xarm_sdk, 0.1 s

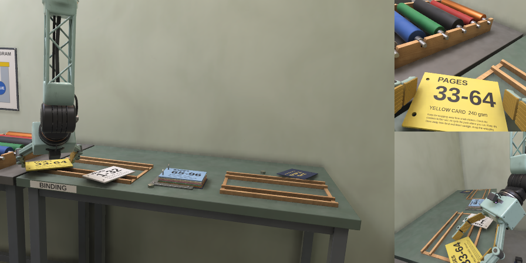R 498 -265 39, 52 64 -57, 77 -63 0, 149. Base. Camera -379 -1149 369, 93 33 -17, 35 -94 5
arm.set_servo_cartesian([498.4, -264.5, 38.7, -179.8, -55.0, 50.6])
arm.set_gripper_position(718)
base.move(0.0, 0.0, 0.0)

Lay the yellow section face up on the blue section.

arm.set_servo_cartesian([500.6, -275.5, 75.7, -179.8, -55.0, 49.6])
arm.set_gripper_position(672)
